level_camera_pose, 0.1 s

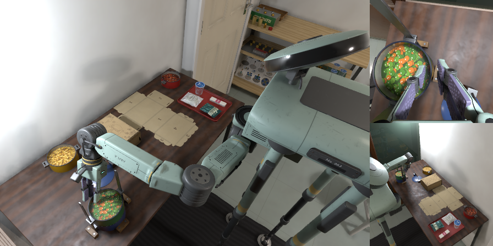R -271 822 397, -9 92 -39, -91 8 40, 24. Base. Camera 925, 6 72 69, 100 -8 0
R432705349491592461409508540024 B500500500

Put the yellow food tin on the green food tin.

R432705350
